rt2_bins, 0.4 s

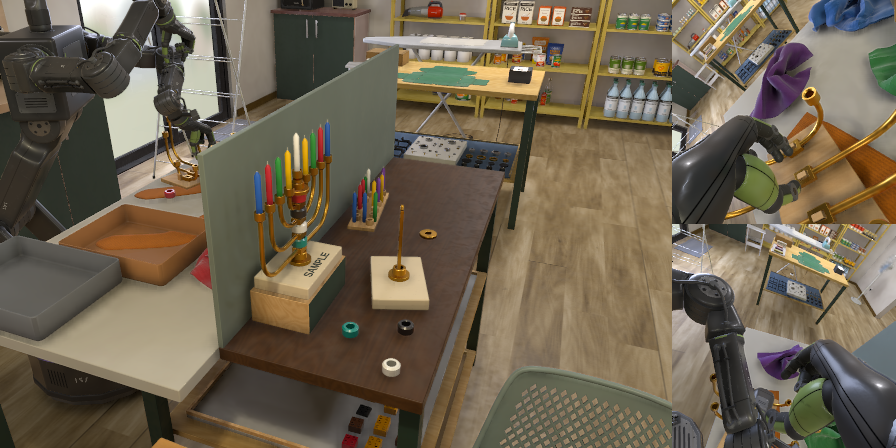R 418 -54 1209, -19 16 -97, 67 74 -1, 26, tips 15 18 124, 15 76 125, 6 44 74, -10 41 66, -21 39 59. L 466 -26 891, 1 0 -100, -67 -75 -1, 31, tips 15 -24 124, 24 -70 125, 6 -70 125, -10 -40 66, -21 -39 60. Base. Camera 736 -1880 1542, 8 89 -45, 100 -9 0

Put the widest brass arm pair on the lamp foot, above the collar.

0 128 129 128 128 128 128 186 128 128 128 128 128 128 128 128 128 128 128 128 128 128 128 127 128 126 128 128 127 173 128 128 128 128 128 128 128 128 128 128 128 128 128 128 128 128 128 128
